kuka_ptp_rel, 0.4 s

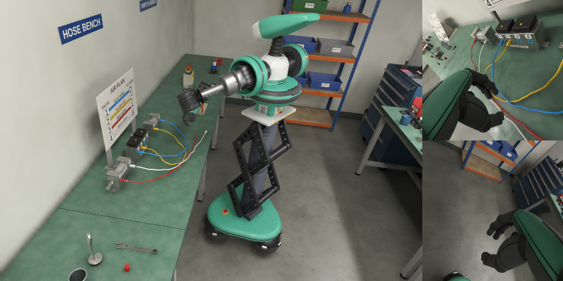R joints 58 56 -85 123 47 -115 153, 337 -266 170, -1 0 -100, 4 -100 0, 32, tips 15 23 125, 24 70 125, 6 70 125, -10 40 66, -21 39 60. L joints 50 64 -77 127 46 -115 154, 311 296 173, 0 0 -100, 5 -100 0, 32, tips 15 -23 124, 24 -71 125, 6 -71 125, -10 -40 66, -22 -39 59. Torso joints 401. Base. Camera -734 1247 992, 56 -62 -56, -71 -70 6

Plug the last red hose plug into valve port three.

R: PTP_REL {A1 -0.03, A2 0.33, A3 0.00, A4 -0.05, A5 -0.05, A6 0.38, A7 -0.28}
L: PTP_REL {A1 0.09, A2 -0.44, A3 -0.01, A4 -0.10, A5 0.03, A6 -0.41, A7 0.16}
SET_base({forward 1.9, left -8.1, turn_left -1.83})
